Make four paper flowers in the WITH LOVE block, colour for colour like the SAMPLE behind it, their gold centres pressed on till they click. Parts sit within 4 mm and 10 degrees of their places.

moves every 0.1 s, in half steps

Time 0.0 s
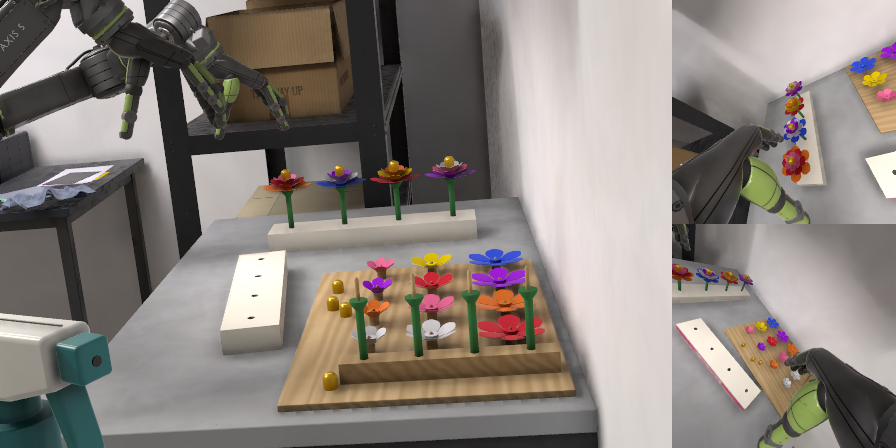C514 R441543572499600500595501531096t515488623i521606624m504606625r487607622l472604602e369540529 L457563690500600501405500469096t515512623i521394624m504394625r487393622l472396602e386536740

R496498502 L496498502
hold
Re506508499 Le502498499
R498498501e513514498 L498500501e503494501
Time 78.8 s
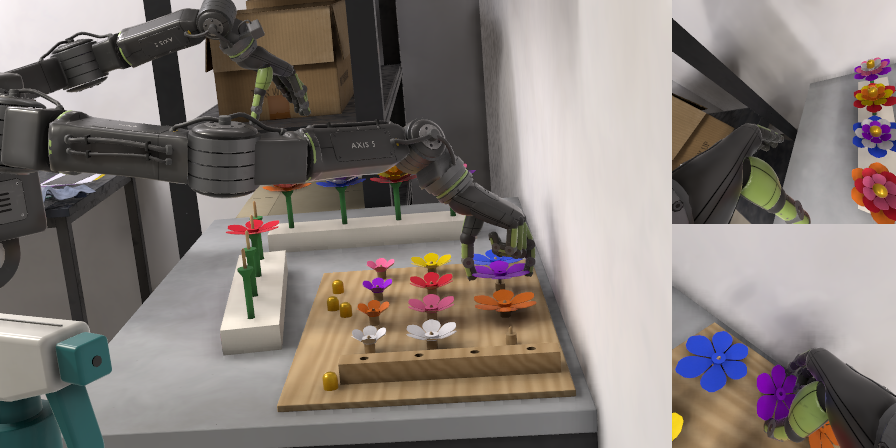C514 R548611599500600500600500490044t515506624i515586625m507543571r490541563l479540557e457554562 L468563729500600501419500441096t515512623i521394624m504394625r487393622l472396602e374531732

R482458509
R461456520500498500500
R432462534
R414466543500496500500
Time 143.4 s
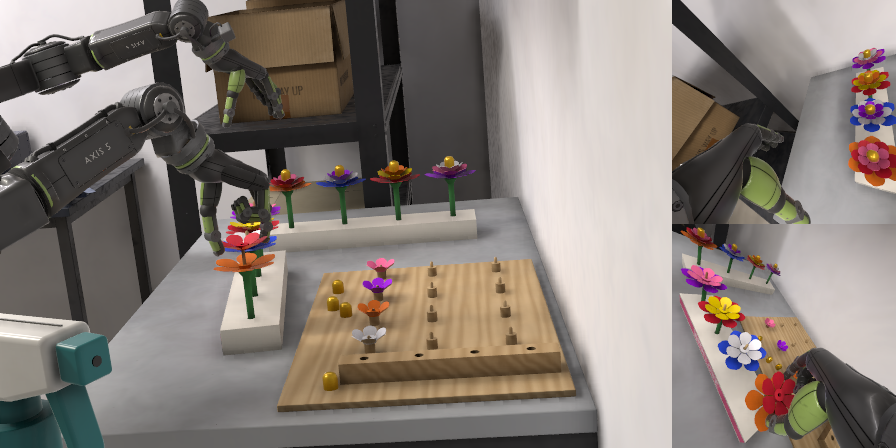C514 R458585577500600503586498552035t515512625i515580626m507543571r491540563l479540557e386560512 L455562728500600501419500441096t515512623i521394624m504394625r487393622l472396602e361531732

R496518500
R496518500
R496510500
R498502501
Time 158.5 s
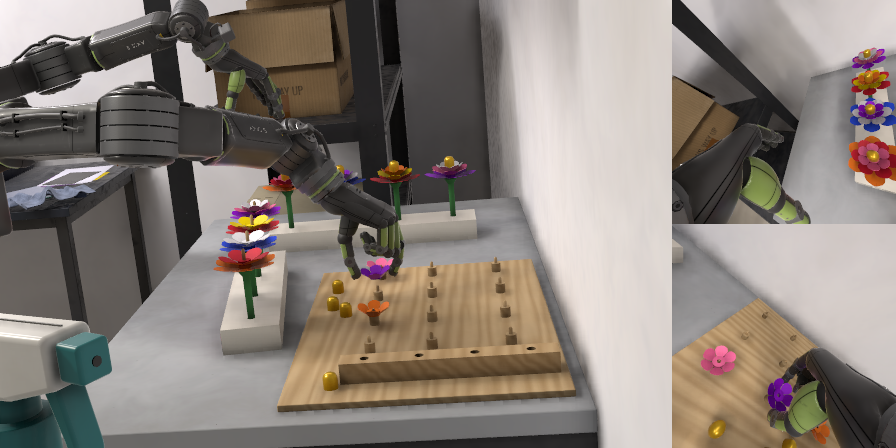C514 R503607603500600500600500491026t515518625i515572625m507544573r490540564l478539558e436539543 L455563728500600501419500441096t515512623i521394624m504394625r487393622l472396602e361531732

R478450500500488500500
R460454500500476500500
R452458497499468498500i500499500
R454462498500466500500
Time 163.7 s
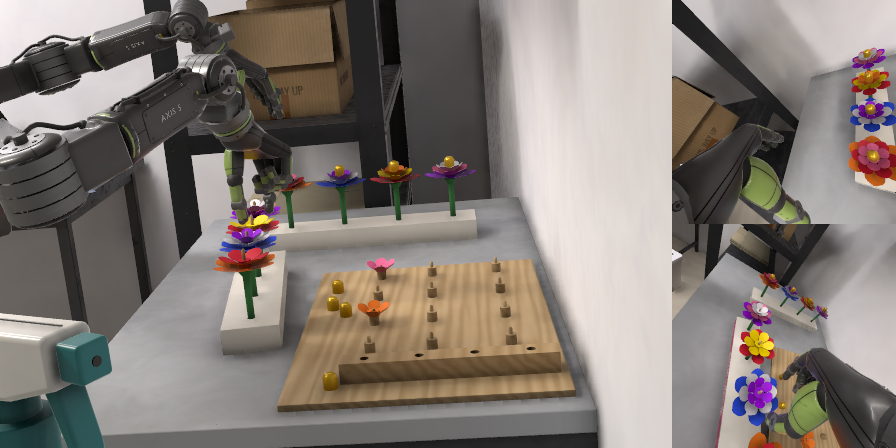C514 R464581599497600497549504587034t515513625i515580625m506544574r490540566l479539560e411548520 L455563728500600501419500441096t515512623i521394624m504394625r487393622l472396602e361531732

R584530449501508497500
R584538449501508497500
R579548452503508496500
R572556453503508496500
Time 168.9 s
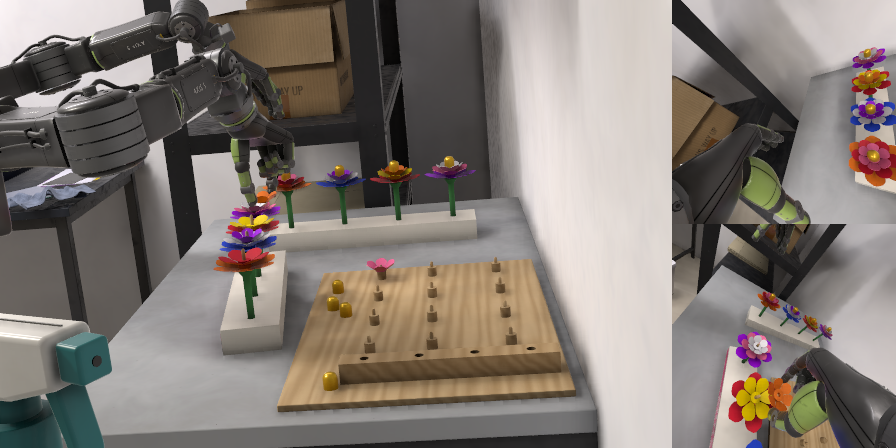C514 R462580626500600499548500588025t515519624i515574626m506544572r490540564l479539559e427538533 L455563728500600501419500441096t515512623i521394624m504394625r487393622l472396602e361531732

hold
hold
R478506504504502496500
R461512506506502490500
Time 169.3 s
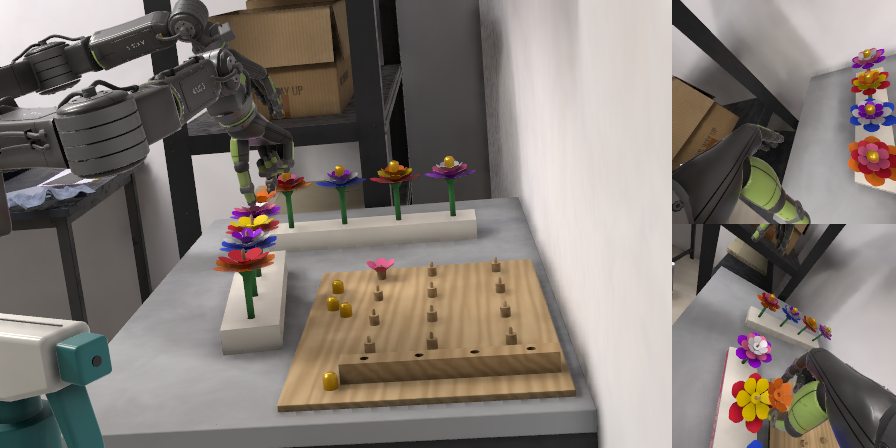C514 R461580627502600501548498588025t515519624i515574626m506544572r490540564l479539559e426539532 L455563728500600501419500441096t515512623i521394624m504394625r487393622l472396602e361531732

R467514501505500493500
R482514500503500496500
R494514501
R498514501
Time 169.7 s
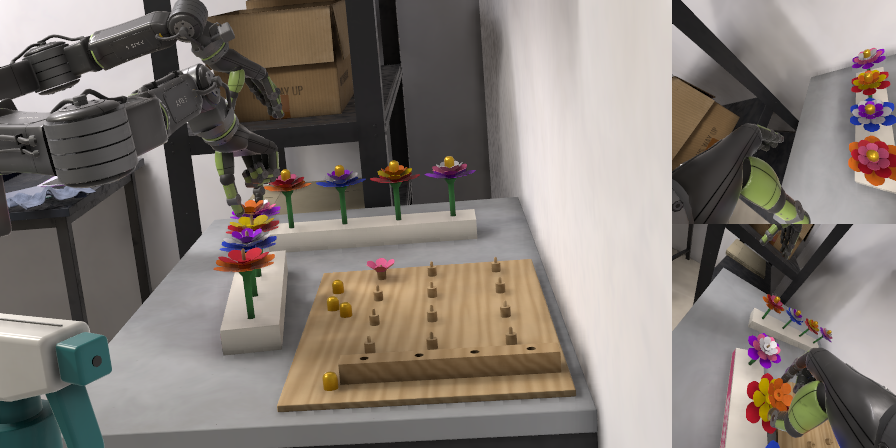C514 R457584627505600503548494587025t515519624i515574626m506544572r490540564l479539559e424541530 L455562728500600501419500441096t515512623i521394624m504394625r487393622l472396602e361531732

R498514501
R496514500
R496508500
hold
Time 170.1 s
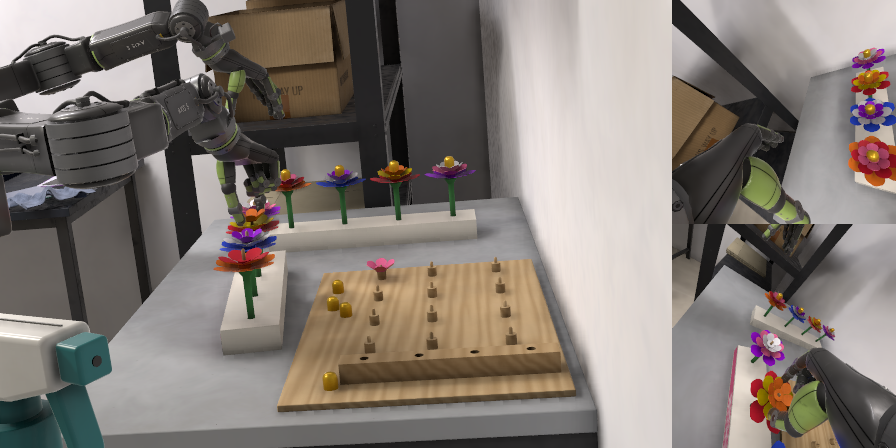C514 R457587627505600503549495587025t515519624i515574626m506544572r490540564l479539559e424541530 L455563728500600501419500441096t515512623i521394624m504394625r487393622l472396602e361531732

hold
R498496501i500499500
R498494501t500501500
R498492501t500499500i500501500
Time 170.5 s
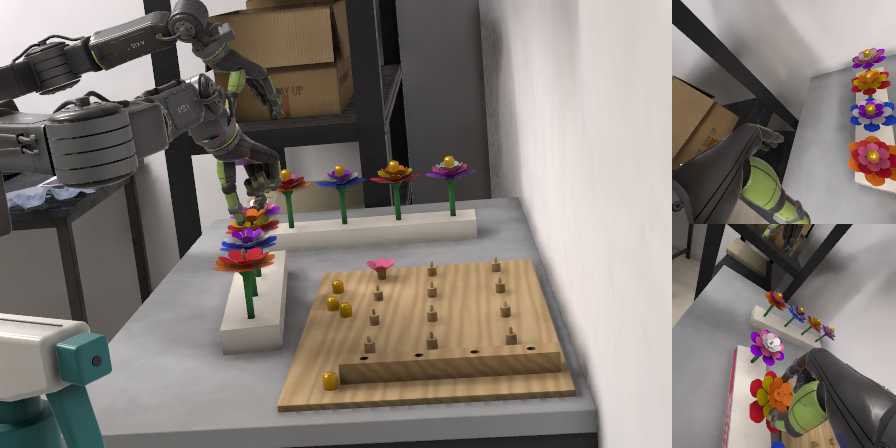C514 R457587627505600503549495587025t515519624i515574626m506544572r490540564l479539559e424541530 L455563728500600501419500441096t515512623i521394624m504394625r487393622l472396602e361531732

R496490502t500496500i500503500
R496482500t500494500i500505500
R498474501i500506500m500500501r500500501
R510470502t500498500l500500501
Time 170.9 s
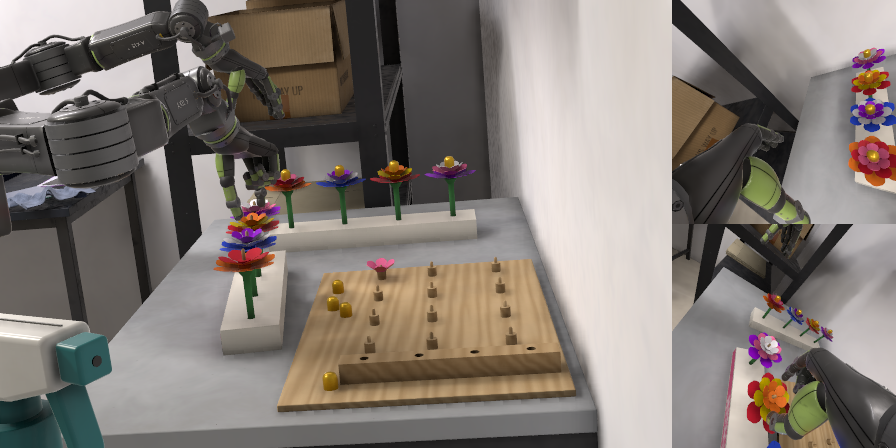C514 R457584627505600503548495587033t515514624i515579626m506544572r490540565l479539559e424541530 L455563728500600501419500441096t515512623i521394624m504394625r487393622l472396602e361531732

R528470502500502500500i500502499m500500502r500500501
R559490502499504503500
R587514504499506503500
R595536506499508503500
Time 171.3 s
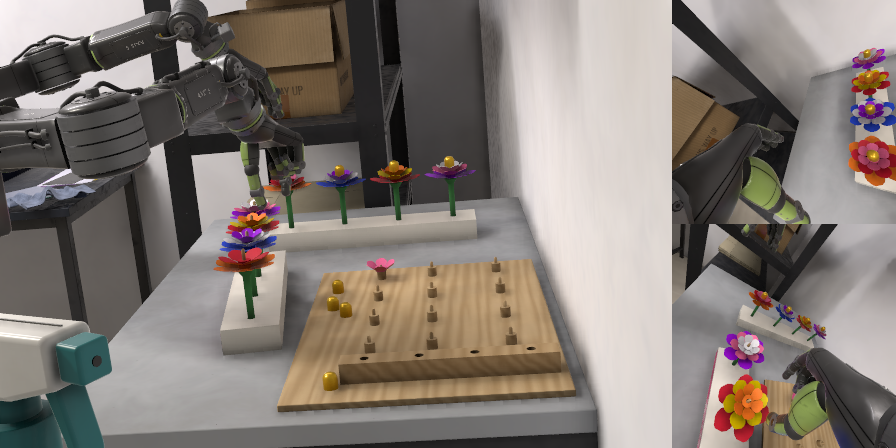C514 R469582628504600503551496586034t515513624i515581625m506544574r490540566l478539559e428539534 L455562728500600501419500441096t515512623i521394624m504394625r487393622l472396602e361531732

R592548505496508502500i500499500
R587554504496508502500e533492544
R587556504498508501500
R587554504500508500500
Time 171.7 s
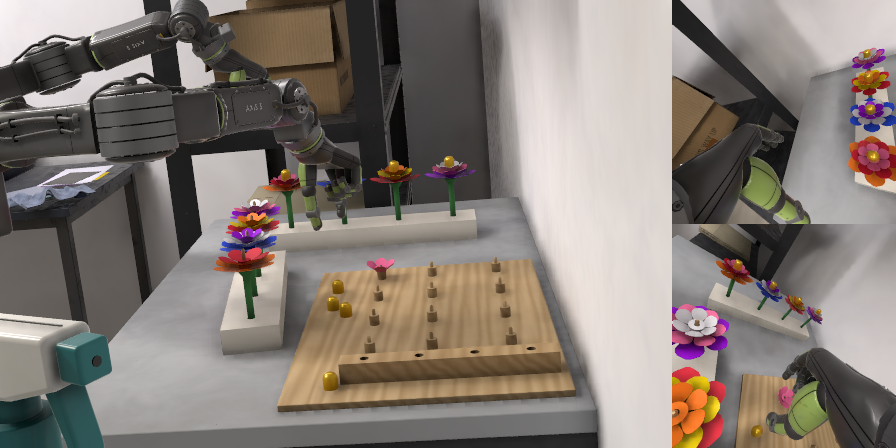C514 R490593629501600501556499583034t515513624i515580625m506544574r490540566l478539559e436538544 L455563728500600501419500441096t515512623i521394624m504394625r487393622l472396602e361531732

R582554504498506501500
R566542503498504501500
R547530504
R523514502501502497500
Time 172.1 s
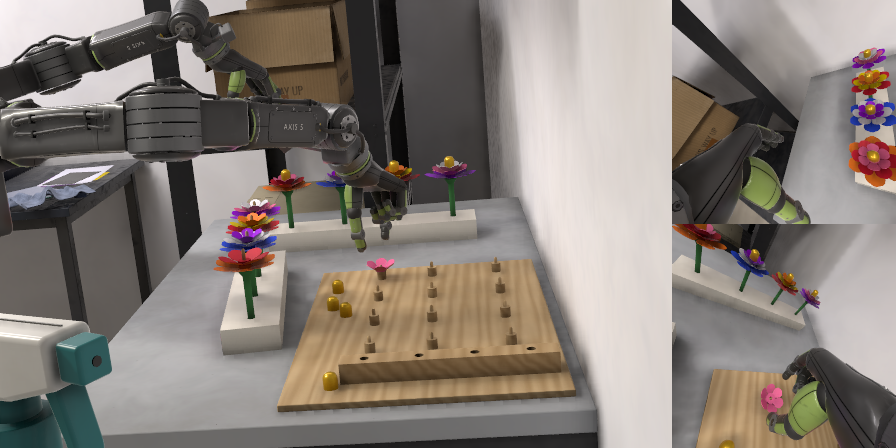C514 R505604630499600500558501581034t515513624i515580625m506544574r490540566l478539559e442540554 L455563728500600501419500441096t515512623i521394624m504394625r487393622l472396602e361531732

hold
hold
hold
R496512502
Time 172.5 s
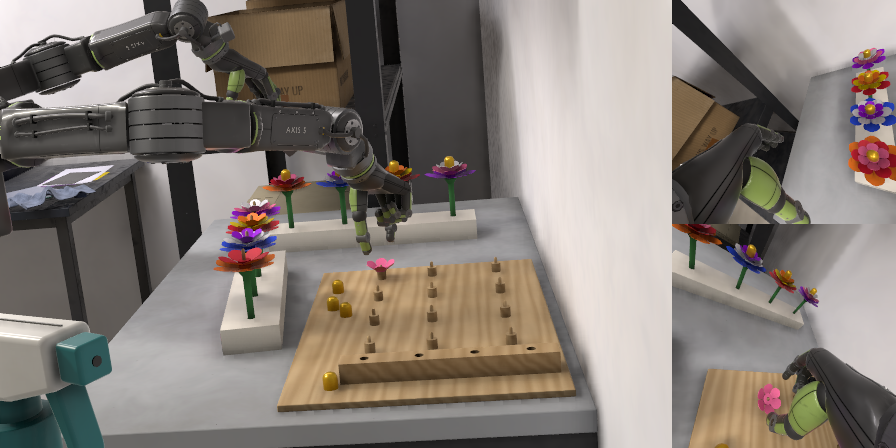C514 R506604630500600500559500581034t515513624i515580625m506544574r490540566l478539559e442541555 L455562728500600501419500441096t515512623i521394624m504394625r487393622l472396602e361531732

R496528502498498501500
R496532502
R496526502
R497518499
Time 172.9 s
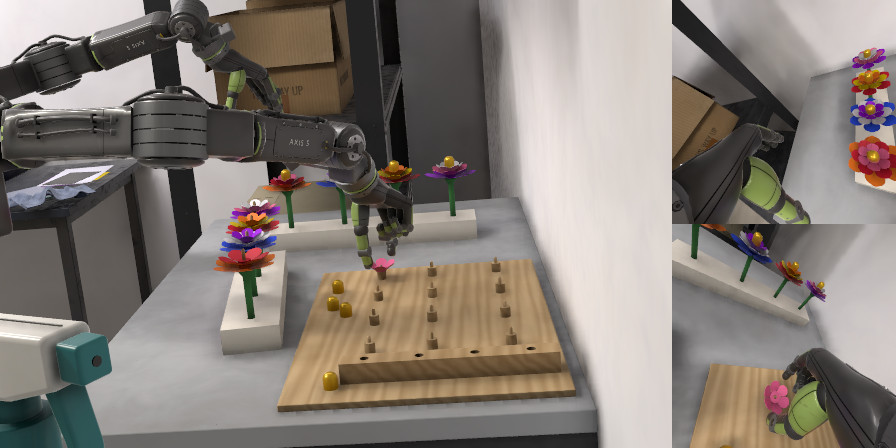C514 R506611630500600500558500581034t515513624i515580625m506544574r490540566l478539559e443543556 L455563728500600501419500441096t515512623i521394624m504394625r487393622l472396602e361531732

R497514499
hold
hold
hold
Rt500505500i500495500
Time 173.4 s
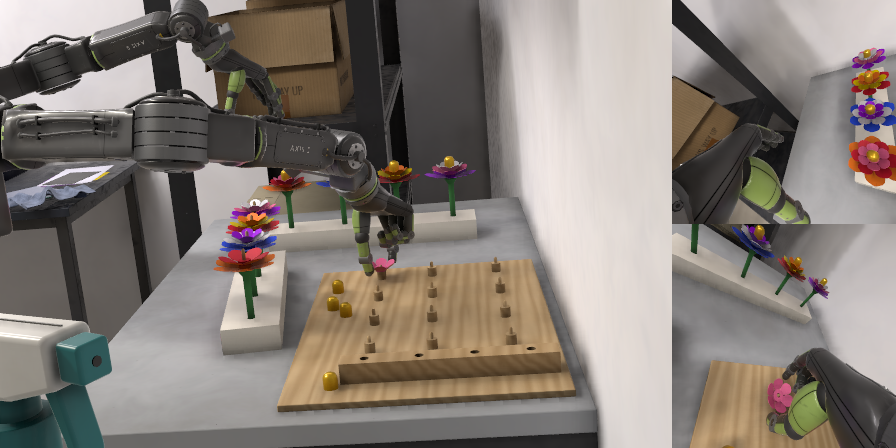C514 R506613630500600500558500581034t515513624i515580625m506544574r490540566l478539559e443544556 L455563728500600501419500441096t515512623i521394624m504394625r487393622l472396602e361531732

hold
Rt500505500i500495500
Rt500504500i500496500
Rt500504500i500496500
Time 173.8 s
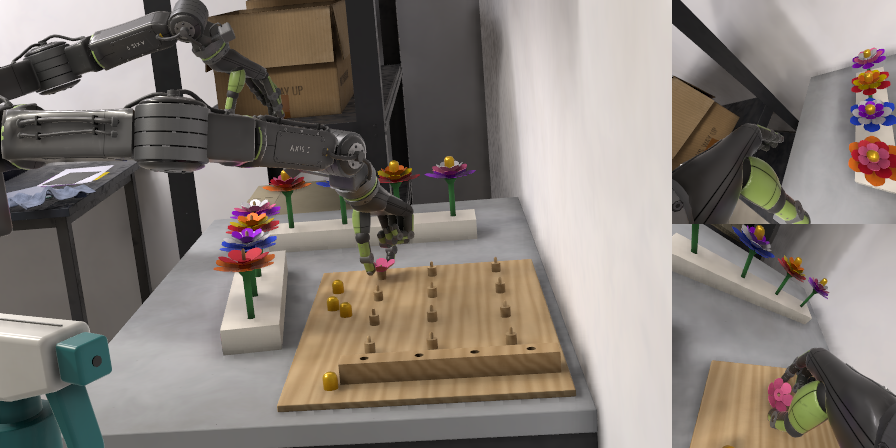C514 R506613630500600500558500581026t515518624i515574625m506544574r490540566l478539559e443544556 L455563728500600501419500441096t515512623i521394624m504394625r487393622l472396602e361531732

Rt500499500i500501500
Rt500500499i499500500m500500499
Rr500500499l501500499
R496494500t500502500i500498500
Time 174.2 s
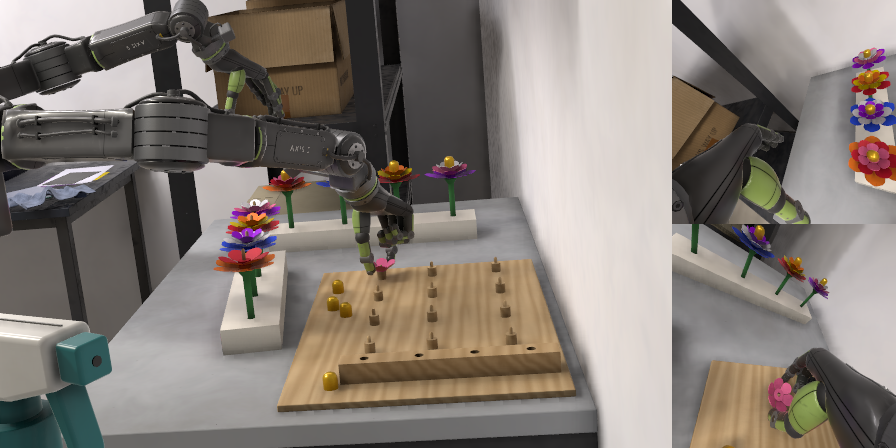C514 R506613630500600500558500581026t515518624i515575625m506544574r490540565l479539559e443544556 L455563728500600501419500441096t515512623i521394624m504394625r487393622l472396602e361531732

R496488500m500500499
R496480502e500490500
R498474501i500499500e500486500 Le503498496
R495466498
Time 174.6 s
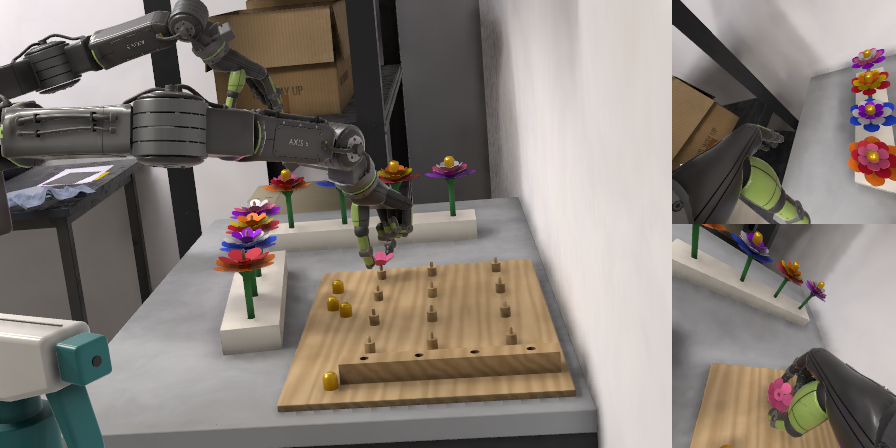C514 R506609630500600500558500581026t515519624i515574625m506544573r490540565l479539559e443542556 L455562728500600501419500441096t515512623i521394624m504394625r487393622l472396602e361530732

R490460494t500501500
R479454477500498500500
R459456449500496500500
R444458432
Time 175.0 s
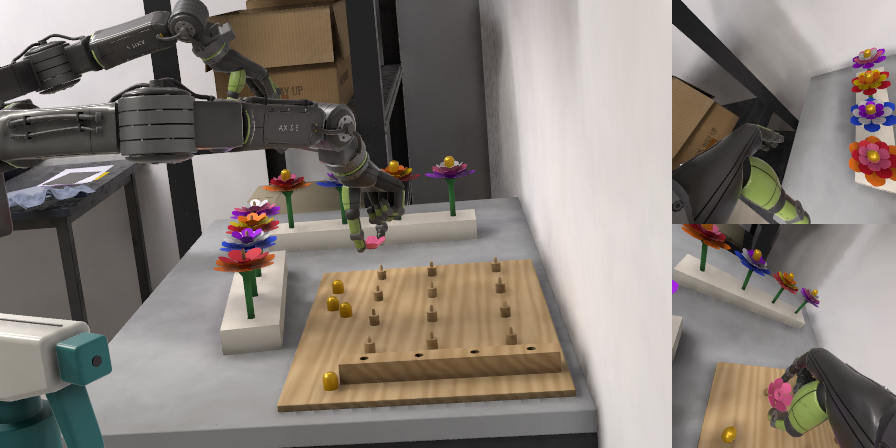C514 R501601624500600500557500582026t515519624i515574625m506544573r490540565l479539559e438540548 L455563729500600500419500441096t515512623i521394624m504394625r487393622l472396602e361530732

R439458428500496500500
R439458428500494500500
R437458428500494500500
R438458430499494503500
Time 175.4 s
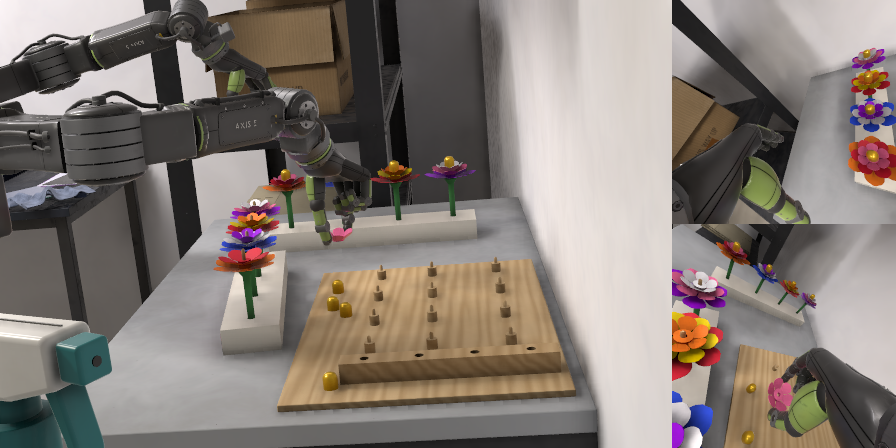C514 R488592608501600500554499584026t515519624i515574625m506544573r490540565l479539559e425542531 L455562728500600501419500441096t515512623i521394624m504394625r487393622l472396602e361530732

R440460429499494503500
R439460428501494502500
R438462426500494500500
R437466424498494501500e432530462
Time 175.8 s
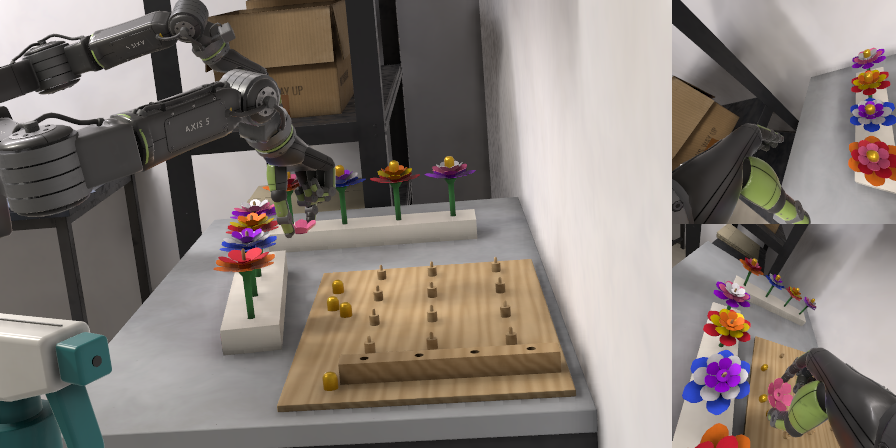C514 R476584593501600500551499586026t515519624i515574625m506544573r490540565l479539559e410546519 L455563728500600501419500441096t515512623i521394624m504394625r487393622l472396602e361530732

R438472426e429536466
R445478436499496503500e441532476
R457484450
R472490471
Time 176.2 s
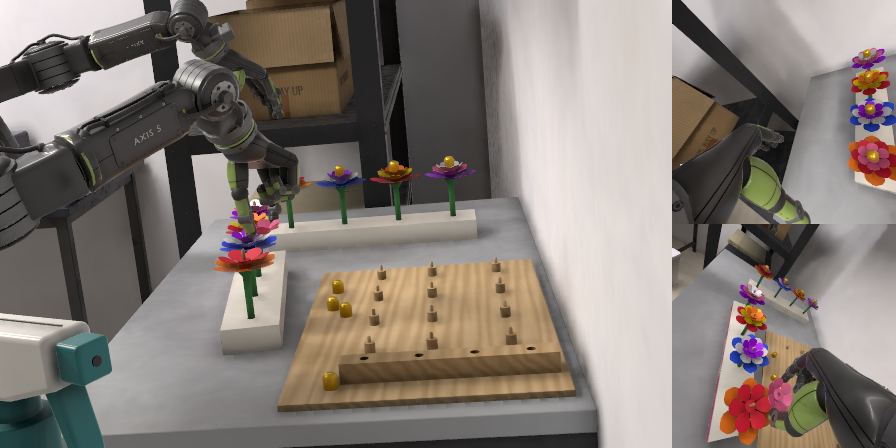C514 R465580579501600500548500587026t515519624i515574625m506544573r490540565l479539559e397553514 L455563728500600501419500441096t515512623i521394624m504394625r487393622l472396602e361531732

R487496488
hold
hold
R498496501500498500500
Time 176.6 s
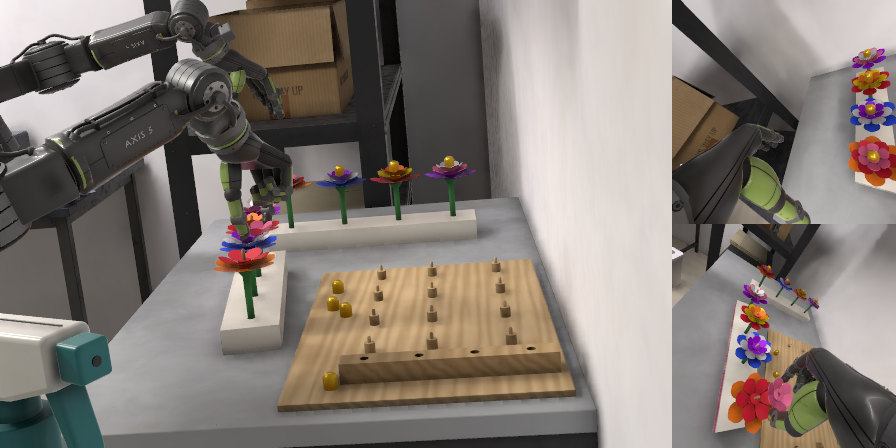C514 R464580577500600500548500588026t515519624i515574625m506544573r490540565l479539559e396553513 L455563728500600501419500441096t515512623i521394624m504394625r487393622l472396602e361530732

hold
hold
R479502502502502499500
R462510504
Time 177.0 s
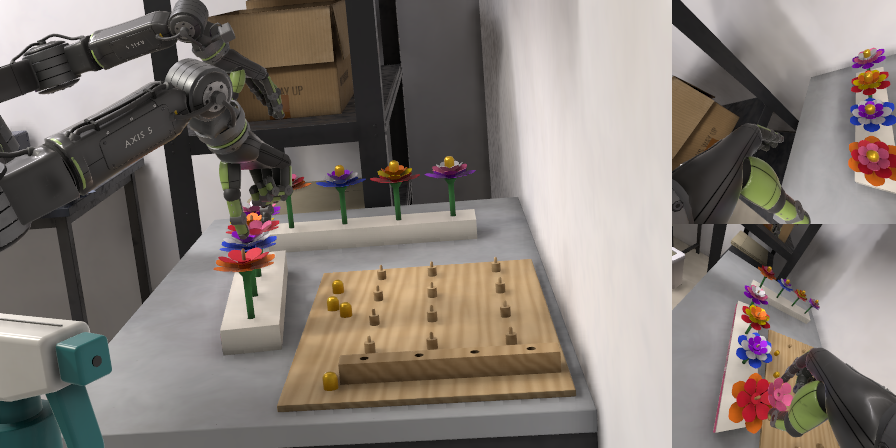C514 R462580577500600500548500588026t515519624i515574625m506544573r490540565l479539559e394553513 L455563728500600501419500441096t515512623i521394624m504394625r487393622l472396602e361530732

R467514501502500499500
R484516499
R496516500
R498514501
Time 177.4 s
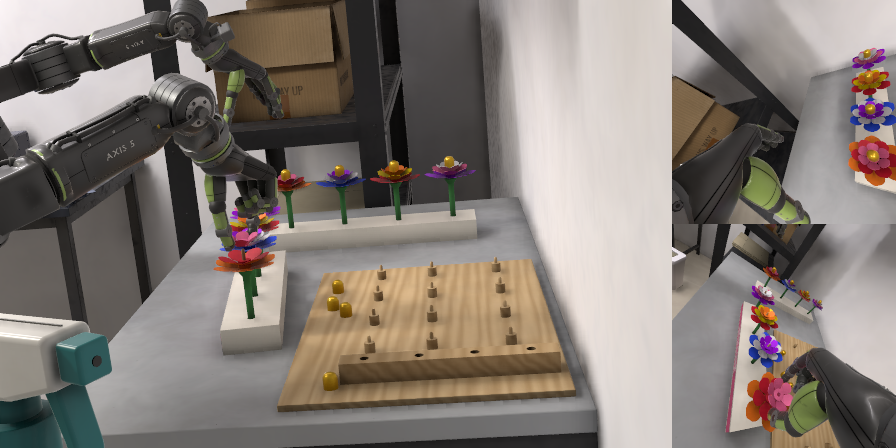C514 R458584577500600501548499588026t515519624i515574625m506544573r490540565l479539559e390555512 L455562728500600501419500441096t515512623i521394624m504394625r487393622l472396602e361530732

R498514501
R496514502
R496508500
hold
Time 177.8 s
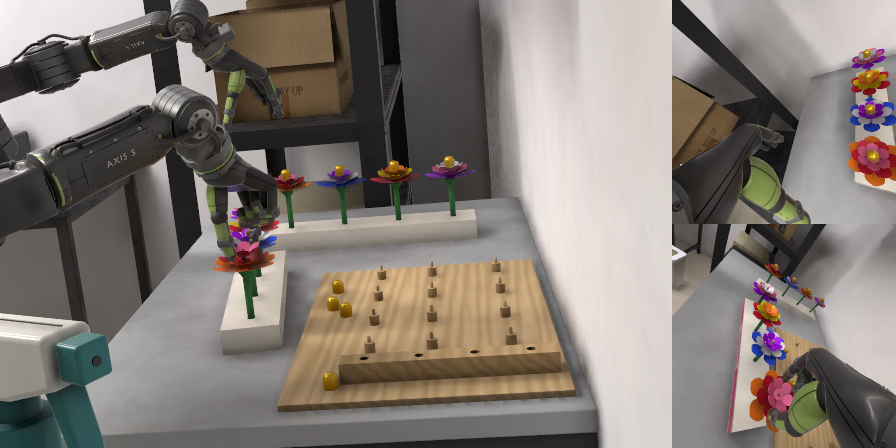C514 R458587577500600501548499588026t515519624i515574625m506544573r490540565l479539559e389555512 L455563728500600501419500441096t515512623i521394624m504394625r487393622l472396602e361530732

hold
hold
hold
R498494501t501500500i500499500
R498492501t500498500i500502500
